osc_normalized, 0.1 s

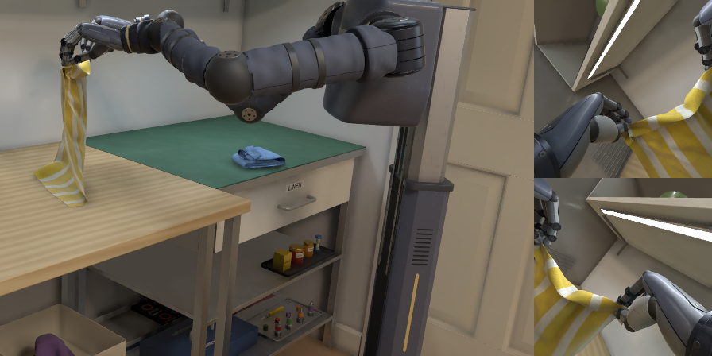R 702 -260 1118, 65 6 -76, 75 10 65, 0, tips 15 34 123, 21 46 124, 6 46 125, -13 47 122, -28 49 109. L 710 -54 1118, 64 -13 -76, -75 14 -65, 0, tips 17 -49 123, 25 -57 125, 4 -54 124, -12 -51 122, -27 -53 109. Base. Camera 504 1500 1336, -16 -95 -28, -99 13 9

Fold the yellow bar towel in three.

[0.004, -0.016, 0.096, 0.008, -0.054, -0.068, 1.00, 0.000, 0.000, 0.000, 0.000, 0.000, 0.000, 0.000, 0.000, 0.000, 0.000, 0.000, 0.000, 0.000, 0.000, 0.000, 0.069, -0.019, 0.099, -0.006, -0.056, -0.083, 1.00, 0.000, 0.000, 0.000, 0.000, 0.000, 0.000, 0.000, 0.000, 0.000, 0.000, 0.000, 0.000, 0.000, 0.000, 0.000, 0.000, 0.000, 0.000]
